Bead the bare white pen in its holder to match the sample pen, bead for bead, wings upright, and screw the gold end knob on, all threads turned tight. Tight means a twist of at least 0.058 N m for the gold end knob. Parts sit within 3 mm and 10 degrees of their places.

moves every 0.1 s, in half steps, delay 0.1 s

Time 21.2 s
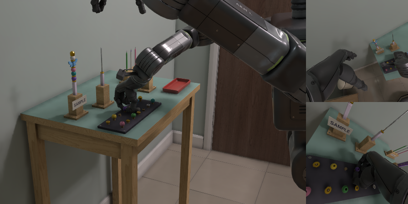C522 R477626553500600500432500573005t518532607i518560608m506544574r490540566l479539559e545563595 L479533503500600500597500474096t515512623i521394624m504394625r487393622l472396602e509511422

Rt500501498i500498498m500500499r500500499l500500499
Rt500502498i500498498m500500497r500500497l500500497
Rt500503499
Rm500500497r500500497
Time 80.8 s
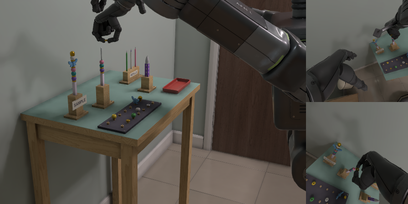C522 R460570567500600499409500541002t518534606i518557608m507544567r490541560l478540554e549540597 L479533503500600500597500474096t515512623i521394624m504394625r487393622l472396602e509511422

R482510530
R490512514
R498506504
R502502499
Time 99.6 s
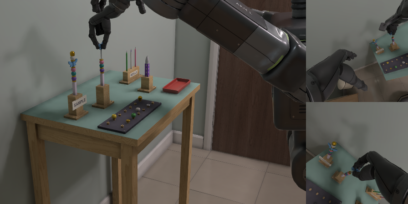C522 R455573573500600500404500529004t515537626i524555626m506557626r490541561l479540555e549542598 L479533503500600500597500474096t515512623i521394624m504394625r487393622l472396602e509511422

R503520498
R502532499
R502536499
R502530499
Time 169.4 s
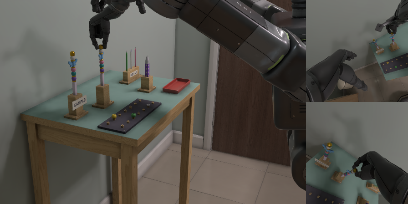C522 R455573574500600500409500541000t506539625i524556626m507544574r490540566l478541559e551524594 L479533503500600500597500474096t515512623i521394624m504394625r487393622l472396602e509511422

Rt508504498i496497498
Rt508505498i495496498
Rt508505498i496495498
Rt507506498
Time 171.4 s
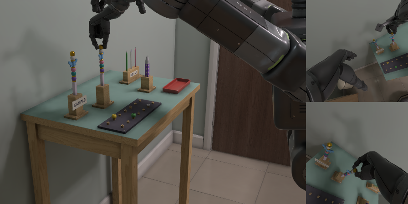C522 R455573574500600500409500541000t506538625i524557625m507544574r490540566l478541559e551524594 L479533503500600500597500474096t515512623i521394624m504394625r487393622l472396602e509511422

Rt508504498i495496498
Rt508505498i495496498
Rt508506498i496495498
Rt507507498
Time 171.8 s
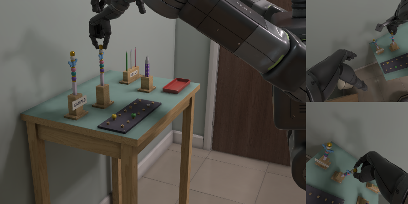C522 R455573574500600500409500541002t510535625i518559625m507544574r490540566l478541559e551524594 L479533503500600500597500474096t515512623i521394624m504394625r487393622l472396602e509511422

Rt504500500i499501500
Rt502497500i499504500
Rt502495500i499505500
Rt499496500i500504500
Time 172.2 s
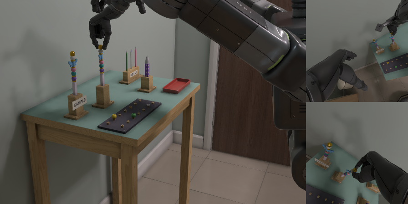C522 R455573574500600500409500541004t515533625i516561625m507544574r490540566l478541559e552524594 L479533503500600500597500474096t515512623i521394624m504394625r487393622l472396602e509511422

Rt494499500i506502500
Rt488503500i510498500
Rt487506500i512495500
Rt492507500i507493500
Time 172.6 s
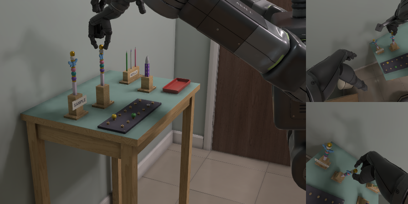C522 R455573574500600500409500541008t510531625i521564625m507544574r490540566l478541559e551524594 L479533503500600500597500474096t515512623i521394624m504394625r487393622l472396602e509511422

Rt499507499i501493499
Rt505508499i496492499
Rt507508499i496492498
Rt506504500i497495499
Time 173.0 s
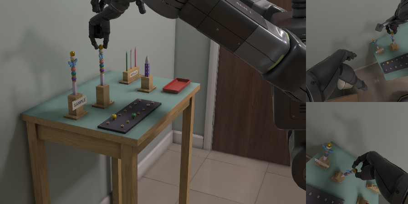C522 R455573574500600500409500541000t504539624i526556625m507544574r490540566l478541559e551524594 L479533503500600500597500474096t515512623i521394624m504394625r487393622l472396602e509511422

Rt506503500i497496499
Rt507503499
Rt507503498i496497498
Rt508504498i496497498
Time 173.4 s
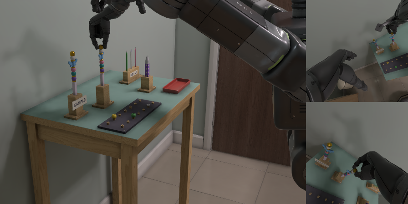C522 R455573574500600500409500541000t507538625i524557626m507544574r490540566l478541559e551524594 L479533503500600500597500474096t515512623i521394624m504394625r487393622l472396602e509511422

Rt508505498i495496498
Rt508506498i496496498
Rt507506498i497495498
Rt506507498
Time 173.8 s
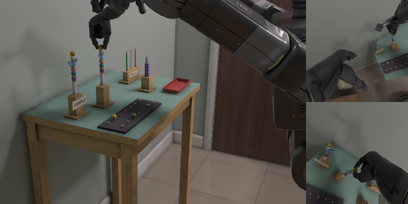C522 R455573574500600500409500541002t512535625i518559626m507544574r490540566l478541559e551524594 L479533503500600500597500474096t515512623i521394624m504394625r487393622l472396602e509511422

Rt503498500i499502500
Rt502495500i499505500
Rt500495500
Rt495497500i503503500
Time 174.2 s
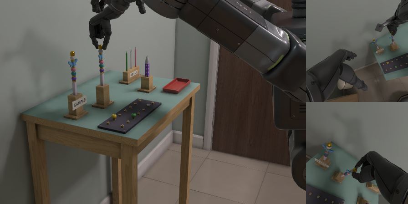C522 R455573574500600500409500541005t516533625i516562625m507544574r490540566l478541559e551524594 L479533503500600500597500474096t515512623i521394624m504394625r487393622l472396602e509511422

Rt490501500i509499500
Rt487505500i512496500
Rt490507500i509494500
Rt496507500i503494500
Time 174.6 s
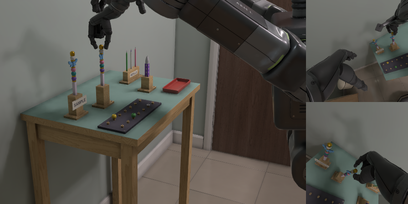C522 R455573574500600500409500541007t507531625i524563626m507544574r490540566l478541559e551524594 L479533503500600500597500474096t515512623i521394624m504394625r487393622l472396602e509511422

Rt503508499i498492499
Rt506508499i495492498
Rt507505500
Rt506503500i497496499
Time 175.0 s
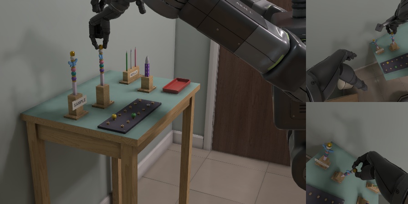C522 R455573574500600500409500541000t505540624i526556625m507544574r490540566l478541559e551524594 L479533503500600500597500474096t515512623i521394624m504394625r487393622l472396602e509511422

Ri497497499
Rt507503499
Rt508503498i496497498
Rt509504498i496496498
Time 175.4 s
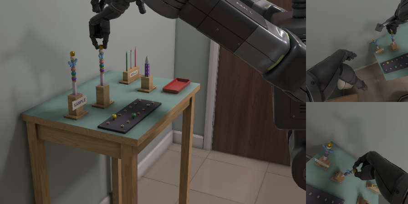C522 R455573574500600500409500541000t507538625i523557626m507544574r490540566l478541559e551524594 L479533503500600500597500474096t515512623i521394624m504394625r487393622l472396602e509511422

Rt508505498i495496498
Rt508506498
hold
Rt504500500i499501500
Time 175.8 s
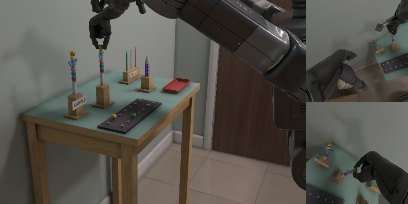C522 R455573574500600500409500541002t512534625i517559625m507544574r490540566l478541559e551524594 L479533503500600500597500474096t515512623i521394624m504394625r487393622l472396602e509511422

Rt502497500i499504500
Rt501496500i499505500
Rt498497500i501504500
Rt492499500i506501500
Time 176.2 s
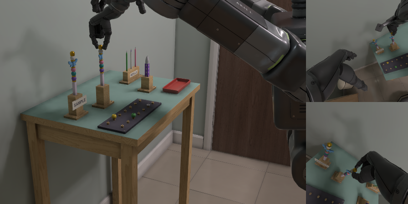C522 R455573574500600500409500541006t516532625i516563625m507544574r490540566l478541559e551524594 L479533503500600500597500474096t515512623i521394624m504394625r487393622l472396602e509511422

Rt488503500i511497500
Rt488506500i511494500
Rt493507500i506494500
Rt500508499i500493499
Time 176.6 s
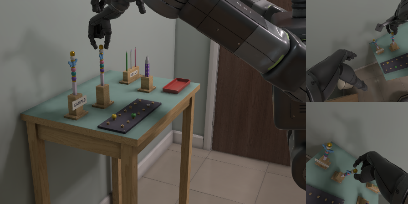C522 R455573574500600500409500541005t505533625i526562626m507544574r490540566l478541559e551524594 L479533503500600500597500474096t515512623i521394624m504394625r487393622l472396602e509511422

Rt506508499i496492498
Rt507508499i496492498
Rt507503500i497496499
Ri497497499
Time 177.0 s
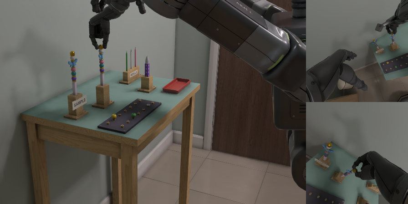C522 R455573574500600500409500541000t505540624i525556625m507544574r490540566l478541559e551524594 L479533503500600500597500474096t515512623i521394624m504394625r487393622l472396602e509511422

Rt507503499i496497498
Rt507503498i496497498
Rt508504498i496496498
Rt509505498i496496498
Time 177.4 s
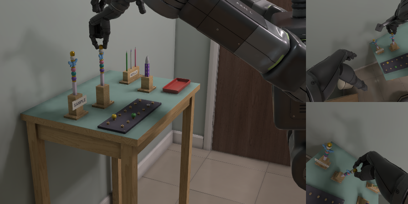C522 R455573574500600500409500541000t507537625i522558625m507544574r490540566l478541559e551524594 L479533503500600500597500474096t515512623i521394624m504394625r487393622l472396602e509511422

Ri496495498
Rt507506498
Rt505507498
Rt503498500i499503501
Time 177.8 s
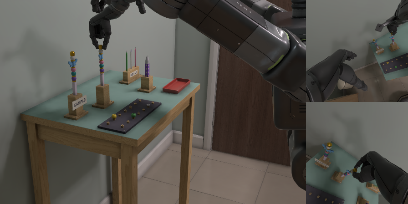C522 R455573574500600500409500541002t514535625i517560625m507544574r490540566l478541559e551524594 L479533503500600500597500474096t515512623i521394624m504394625r487393622l472396602e509511422

Rt502495500i499506501
Rt500495500
Rt494497500i504502500
Rt489502500i510498500
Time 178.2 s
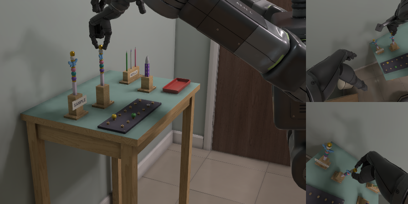C522 R455573574500600500409500541008t517531625i515564626m507544574r490540566l478541559e552524594 L479533503500600500597500474096t515512623i521394624m504394625r487393622l472396602e509511422

Rt487506500i512495500
Rt491507500i508494499
Rt498507500i502493499
Rt504508499i497492498
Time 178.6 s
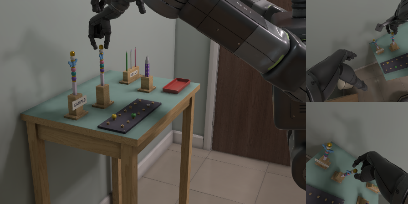C522 R455573574500600500409500541003t503534625i527561626m507544574r490540566l478541559e551524594 L479533503500600500597500474096t515512623i521394624m504394625r487393622l472396602e509511422

Rt506508499i495492498
Rt506505499i496495499
Rt506503500i497496499
Rt507503499i498497498
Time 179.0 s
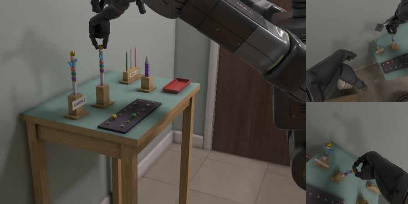C522 R455573574500600500409500541000t505539625i524556625m507544574r490540566l478541559e551524594 L479533503500600500597500474096t515512623i521394624m504394625r487393622l472396602e509511422

Rt507503499i497497498
Rt508504498i496497498
Rt508504498i495496498
Rt508505498i495495498
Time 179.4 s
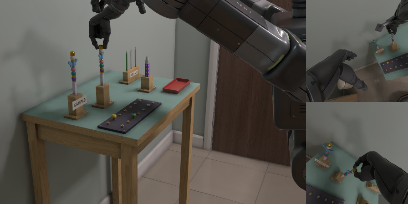C522 R455573574500600500409500541000t508537625i522558625m507544574r490540566l478541559e551524594 L479533503500600500597500474096t515512623i521394624m504394625r487393622l472396602e509511422

Rt508506498
hold
Rt504500500i499502501
Rt502496500i499505501
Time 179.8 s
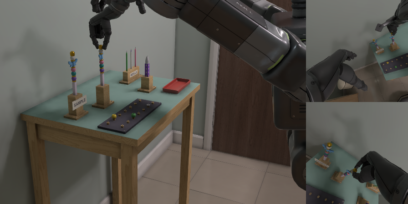C522 R455573574500600500409500541002t515534625i516559625m507544574r490540566l478541559e551524594 L479533503500600500597500474096t515512623i521394624m504394625r487393622l472396602e509511422

Rt501496500i499505500
Rt497497500i503503500
Rt491500500i508500500
Rt487504500i512497500
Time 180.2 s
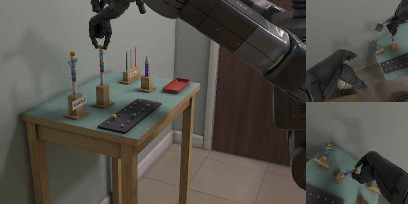C522 R455573574500600500409500541008t516531625i516564626m507544574r490540566l478541559e551524594 L479533503500600500597500474096t515512623i521394624m504394625r487393622l472396602e509511422

Rt488506500i510494500
Rt495507500i505494499
Rt502508500i499493499
Rt506509499i495492498
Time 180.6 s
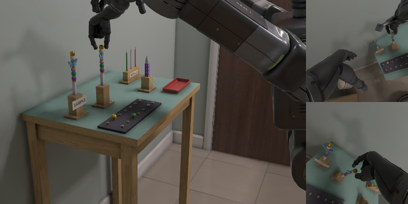C522 R455573574500600500409500541002t502535625i528559626m507544574r490540566l478541559e551524594 L479533503500600500597500474096t515512623i521394624m504394625r487393622l472396602e509511422

Rt507505500
Rt506503499
Ri497496499
Rt507503499i497497499
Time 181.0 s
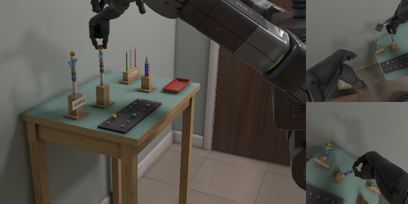C522 R455573574500600500409500541000t506539625i525556625m507544574r490540566l478541559e551524594 L479533503500600500597500474096t515512623i521394624m504394625r487393622l472396602e509511422

Rt507504498i496497498
Rt508504498i496496498
Rt508505498i495496498
Ri496495498
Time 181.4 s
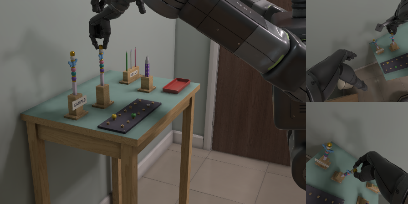C522 R455573574500600500409500541000t510536625i521558626m507544574r490540566l478541559e551524594 L479533503500600500597500474096t515512623i521394624m504394625r487393622l472396602e509511422

Rt506507498
Rt503500500i498501500
Rt503497500i499504500
Rt502496500i499505500
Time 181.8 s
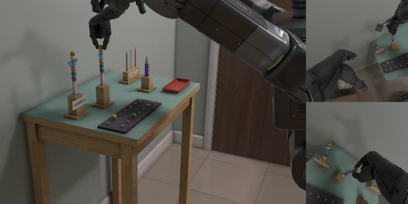C522 R455573574500600500409500541003t515534625i516560626m507544574r490540566l478541559e551524594 L479533503500600500597500474096t515512623i521394624m504394625r487393622l472396602e509511422

Rt499496500i500504500
Rt493499500i505502500
Rt488503500i510498500
Rt488506500i512495500
